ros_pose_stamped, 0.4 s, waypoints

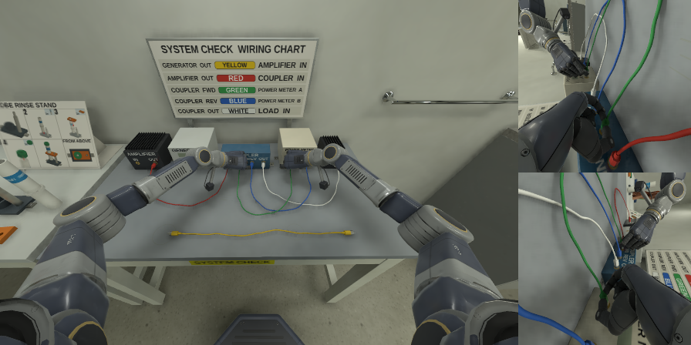R 698 -136 42, 69 3 -72, -4 100 0, 3, tips 18 33 107, 18 57 109, 7 45 63, -10 43 56, -22 41 51. L 699 86 41, 71 -2 -70, 3 100 1, 3, tips 19 -33 106, 21 -57 108, 7 -45 62, -10 -43 56, -22 -42 51. Base. Head 0 44. Camera 114 1 563, 72 0 -70, 0 -100 0
right_pose: {position: {x: 0.6981, y: -0.1358, z: 0.0421}, orientation: {x: -0.018, y: 0.928, z: 0.008, w: 0.372}}
right_gripper: {position: 0.0026}
right_thumb: {thumb_x: 0.0182, thumb_y: 0.0333, thumb_z: 0.1068}
right_index: {index_x: 0.0185, index_y: 0.0570, index_z: 0.1091}
right_middle: {middle_x: 0.0066, middle_y: 0.0449, middle_z: 0.0626}
right_ring: {ring_x: -0.0104, ring_y: 0.0430, ring_z: 0.0561}
right_little: {little_x: -0.0218, little_y: 0.0413, little_z: 0.0507}
left_pose: {position: {x: 0.6985, y: 0.0864, z: 0.0411}, orientation: {x: 0.017, y: 0.922, z: -0.001, w: 0.387}}
left_gripper: {position: 0.0027}
left_thumb: {thumb_x: 0.0193, thumb_y: -0.0334, thumb_z: 0.1062}
left_index: {index_x: 0.0210, index_y: -0.0573, index_z: 0.1079}
left_middle: {middle_x: 0.0066, middle_y: -0.0448, middle_z: 0.0623}
left_ring: {ring_x: -0.0098, ring_y: -0.0433, ring_z: 0.0561}
left_little: {little_x: -0.0222, little_y: -0.0416, little_z: 0.0510}
base: {forward: 0.0000, left: 0.0000, turn_left: 0.000}
head: {pan: 0.001, tilt: 0.767}

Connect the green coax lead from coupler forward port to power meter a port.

right_pose: {position: {x: 0.7037, y: -0.1381, z: 0.0416}, orientation: {x: -0.022, y: 0.926, z: 0.009, w: 0.376}}
right_gripper: {position: 0.0000}
right_thumb: {thumb_x: 0.0196, thumb_y: 0.0531, thumb_z: 0.0948}
right_index: {index_x: 0.0227, index_y: 0.0373, index_z: 0.0956}
right_middle: {middle_x: 0.0066, middle_y: 0.0447, middle_z: 0.0628}
right_ring: {ring_x: -0.0107, ring_y: 0.0433, ring_z: 0.0560}
right_little: {little_x: -0.0214, little_y: 0.0414, little_z: 0.0506}
left_pose: {position: {x: 0.7037, y: 0.0859, z: 0.0403}, orientation: {x: 0.023, y: 0.922, z: -0.007, w: 0.385}}
left_gripper: {position: 0.0000}
left_thumb: {thumb_x: 0.0203, thumb_y: -0.0534, thumb_z: 0.0952}
left_index: {index_x: 0.0220, index_y: -0.0403, index_z: 0.0959}
left_middle: {middle_x: 0.0066, middle_y: -0.0449, middle_z: 0.0622}
left_little: {little_x: -0.0219, little_y: -0.0415, little_z: 0.0512}
base: {forward: 0.0000, left: 0.0001, turn_left: 0.000}
